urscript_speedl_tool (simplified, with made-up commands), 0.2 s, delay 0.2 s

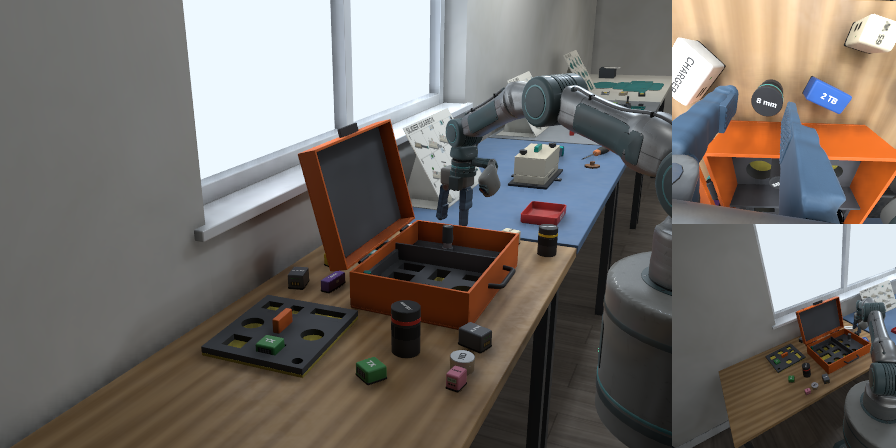R 324 603 1755, 0 100 1, 73 0 -69, 56. Base. Camera 685, -1 32 95, 100 3 0

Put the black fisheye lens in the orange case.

speedl(in_tool([-0.003, 0.001, 0.046, 0.00, 0.00, 0.00]), a=5)
rq_move(98)
set_base([0.000, 0.000, 0.00])
